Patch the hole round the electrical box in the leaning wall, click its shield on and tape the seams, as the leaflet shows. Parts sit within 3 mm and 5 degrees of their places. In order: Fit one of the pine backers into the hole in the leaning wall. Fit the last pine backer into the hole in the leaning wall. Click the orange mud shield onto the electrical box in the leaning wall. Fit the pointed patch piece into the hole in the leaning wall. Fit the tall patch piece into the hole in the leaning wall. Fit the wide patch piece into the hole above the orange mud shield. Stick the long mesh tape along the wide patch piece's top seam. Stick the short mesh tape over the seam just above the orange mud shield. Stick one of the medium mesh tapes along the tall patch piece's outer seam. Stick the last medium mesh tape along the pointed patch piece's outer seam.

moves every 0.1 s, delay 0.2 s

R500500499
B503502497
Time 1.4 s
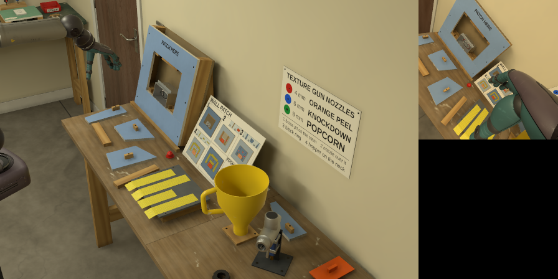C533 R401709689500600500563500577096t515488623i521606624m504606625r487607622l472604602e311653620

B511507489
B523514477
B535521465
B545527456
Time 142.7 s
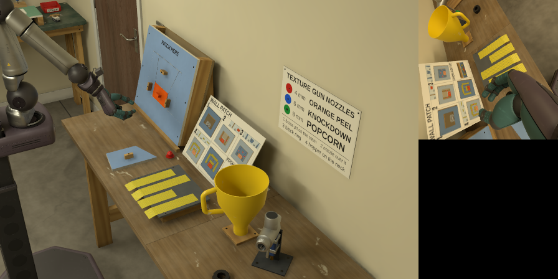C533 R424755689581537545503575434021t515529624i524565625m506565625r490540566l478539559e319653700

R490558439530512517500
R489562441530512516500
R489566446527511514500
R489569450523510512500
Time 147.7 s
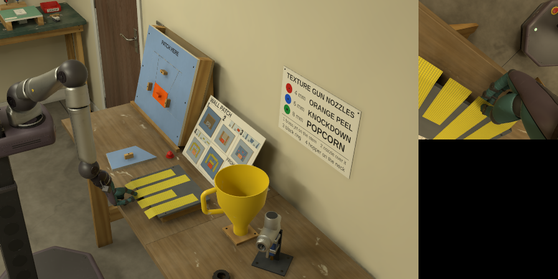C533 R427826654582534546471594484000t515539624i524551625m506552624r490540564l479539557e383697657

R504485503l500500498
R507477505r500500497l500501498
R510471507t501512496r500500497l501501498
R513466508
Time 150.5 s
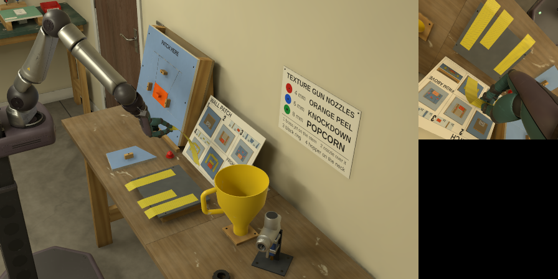C533 R462761674582534546471594483000t515540624i524550626m506553624r490543556l478542551e365665695

R490477511485477507500
R487475520482472508500
R485474529480470509500
R482474539479469510500
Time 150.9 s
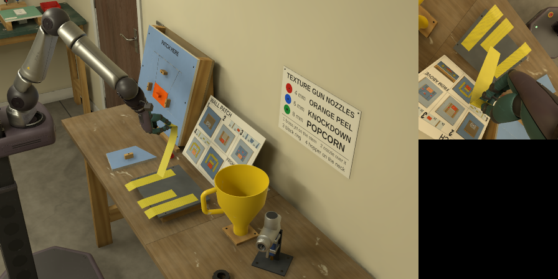C533 R460756677570544556470589466000t515540624i524550625m505553625r490543556l478542551e363664698

R479474548479470510500
R477475556480470510500
R475476563480470509500
R475477568480469509500
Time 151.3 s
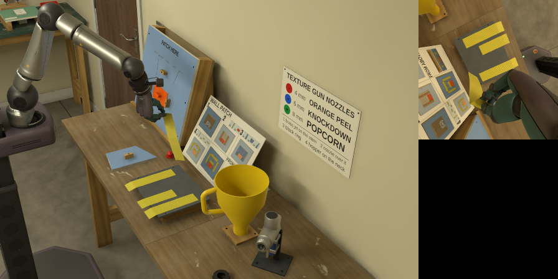C533 R453748692540567562479573435000t515540624i524550625m505553625r490543556l478542551e357661705

R474479573480469509500
R474481576481470508500
R474483579483471506500
R473484579488472502500
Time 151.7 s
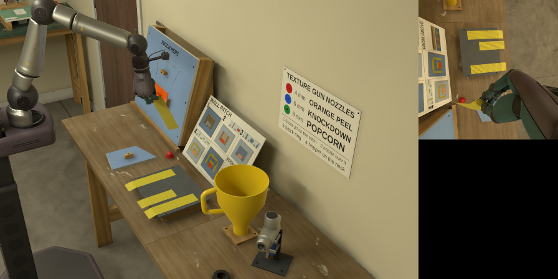C533 R445742712515581556496557418000t515540624i524550625m505553625r490543556l478542551e350659713

R473486580495473496500t501512496m500494497
R473488578503473490500
R474490578509473485500
R476491577514473482500
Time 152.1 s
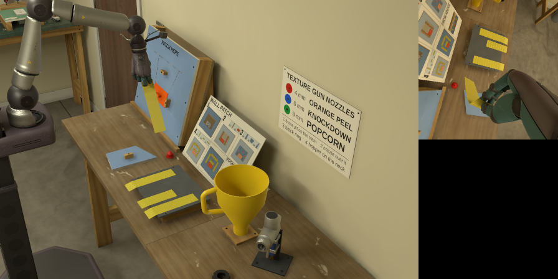C533 R435737741498588547526546415000t515540624i524550625m506552624r490543556l478542551e343657716

R478492576516473480500
R481494573517473479500
R484495570517473479500
R488497565517473479500
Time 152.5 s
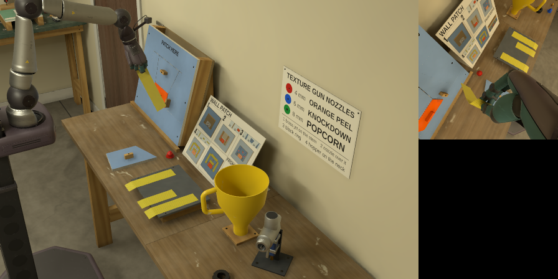C533 R428735764499581558555549433000t515540624i524550625m506552624r490543556l478542551e335655712

R492498559517474480500
R497500551516475481500
R501501541515477482500
R505502531513479483500
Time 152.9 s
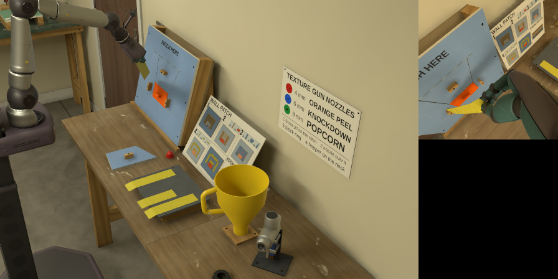C533 R424734786496570571582543463000t515540624i524550625m506552624r490543556l478542551e334655712

R507502521512482485500
R511503514510486488500
R514504509509489490500
R520505507507492492500
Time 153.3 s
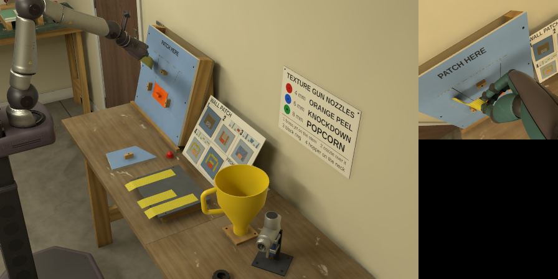C533 R425734798490561579595530489000t515540624i524550625m506552624r490543556l478542551e343656709

R527506505505495493500
R534508505503499494500
R540510505501501496500
R543513505501503497500
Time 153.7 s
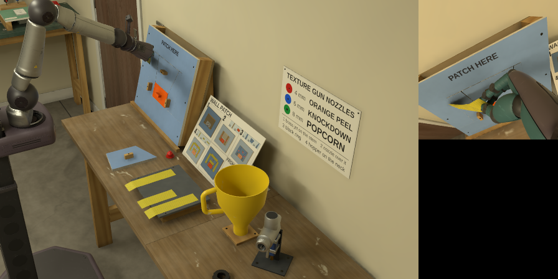C533 R432736801488556582598521500000t515540624i524550625m506552624r490543556l478542551e356660704

R544514503501505498500
R539516498504506500500
R533517491508508502500
R525520484512509505500
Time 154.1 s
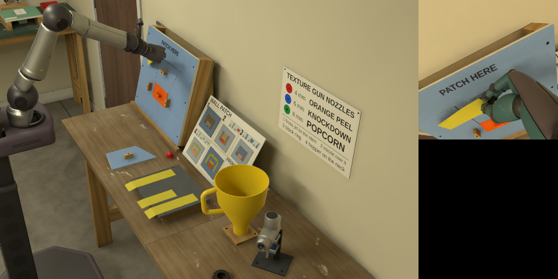C533 R446740803492556583598518497000t515540624i524550625m506552624r490543556l478542551e367666707

R520521477516510508500t502512496m500494496
R516520474518511509500
R513517474519510509500
R510513478517509507500
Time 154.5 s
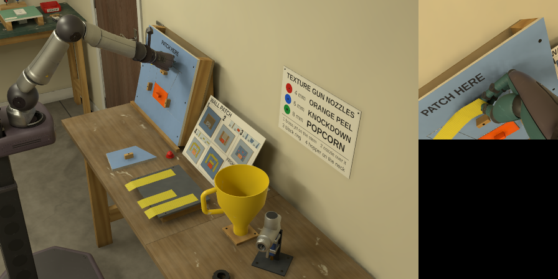C533 R455748797499542591596527489000t515540624i524550625m506552624r490543556l478542551e381678692

R506509484513507505500
R504505490508504503500
hold
R500501498502501501500
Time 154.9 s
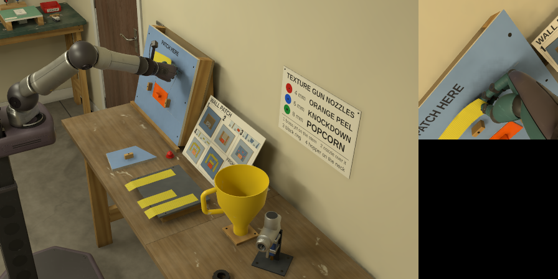C533 R459751792504528596593535486000t515540624i524550625m507552624r490543556l478542551e390693676

hold
hold
hold
hold
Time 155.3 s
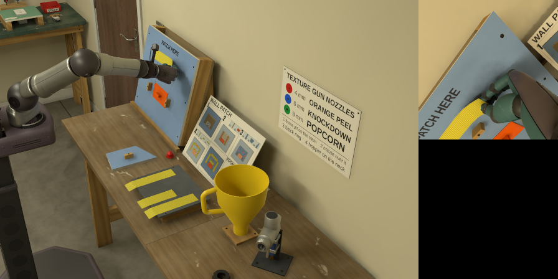C533 R459751791505526597592536486000t515540624i524550625m507552624r490543556l478542551e391694675

hold
hold
R498500499
hold
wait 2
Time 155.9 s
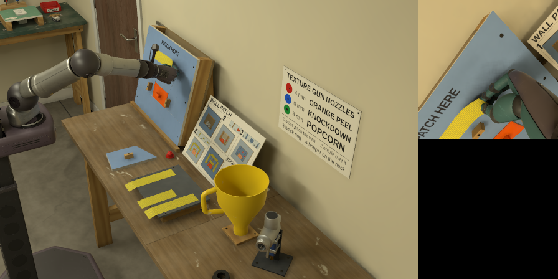C533 R459751791505526597592536486000t515540624i524550625m507552624r490543556l478542551e391694674

R499499499500500501500
R499498500499500503500
R499498500499500504500
R499498500499500505500
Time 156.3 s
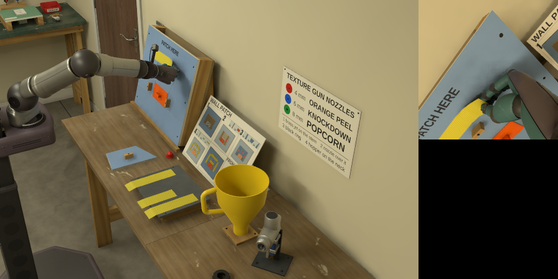C533 R459751791505526597592537486000t515540624i524550625m507552624r490543556l478542551e390693675

R499499499499501506500
R499498499499501506500
R499498500498501506500
R499497500498500505500
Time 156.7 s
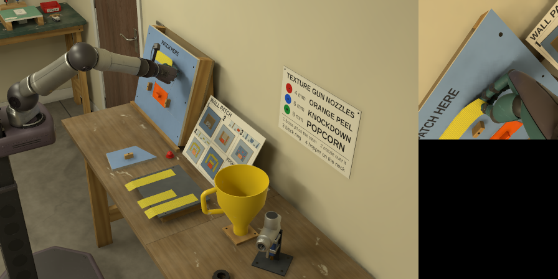C533 R459751791504527596590542485000t515540624i524550625m507552624r490543556l478542551e387687680

R499497500499500504500
R499497499499500504500
hold
hold
